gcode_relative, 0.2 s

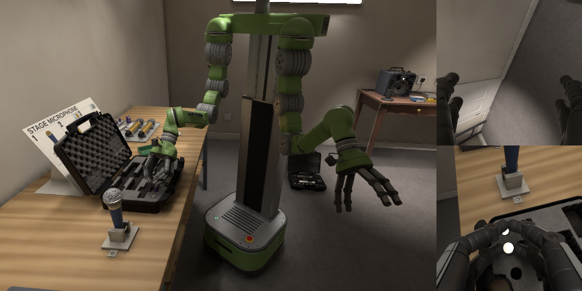R 659 19 93, 65 26 -71, 37 -93 0, 0, tips 18 -8 146, 18 5 146, -18 12 146, -18 -15 146. L 407 612 174, 45 56 -70, -28 -65 -70, 126, tips 18 74 147, 18 -74 147, -18 -74 147, -18 74 147. Base. Camera 1061 648 590, -69 -58 -44, -66 76 3

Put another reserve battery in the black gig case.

T1 G91 G1 X0.1 Y-0.3 Z-8.7 A0.2 B-0.5 C0.0 S0.0
